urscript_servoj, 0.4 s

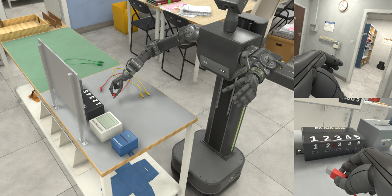R joints 19 56 -26 113 24 -66 92, 551 -313 57, 36 33 -87, 73 -68 4, 7, tips 17 39 102, 17 60 106, 3 57 104, -8 32 49, -18 31 46. L joints -13 87 40 138 39 -67 120, 487 339 397, 81 -35 -46, -52 -79 -32, 81, tips 13 10 103, 18 -89 104, 3 -89 105, -11 -90 102, -24 -88 86. Torso joints 675. Base. Camera 1155 724 912, -50 -63 -60, -79 62 1
servoj([0.3323, 0.9700, -0.4575, 1.9757, 0.4130, -1.1591, 1.5978]) # right
rq_move(233) # right
set_thumb([0.017, 0.039, 0.102]) # right
set_index([0.017, 0.060, 0.106]) # right
set_middle([0.003, 0.057, 0.104]) # right
set_ring([-0.008, 0.032, 0.049]) # right
set_little([-0.018, 0.031, 0.046]) # right
servoj([-0.2326, 1.5109, 0.6994, 2.4047, 0.6851, -1.1723, 2.1000]) # left
rq_move(0) # left
set_thumb([0.013, 0.010, 0.103]) # left
set_index([0.018, -0.089, 0.104]) # left
set_middle([0.003, -0.089, 0.105]) # left
set_ring([-0.011, -0.090, 0.102]) # left
set_little([-0.024, -0.088, 0.086]) # left
set_torso([0.675])
set_base([0.000, 0.000, 0.0000])

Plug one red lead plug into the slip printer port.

servoj([0.3887, 0.9393, -0.3784, 1.9079, 0.7757, -1.1692, 1.5857]) # right
rq_move(255) # right
set_thumb([0.017, 0.051, 0.097]) # right
set_index([0.018, 0.051, 0.105]) # right
set_middle([0.003, 0.051, 0.103]) # right
set_ring([-0.008, 0.032, 0.050]) # right
set_little([-0.018, 0.032, 0.046]) # right
set_base([0.000, 0.000, -0.0001])
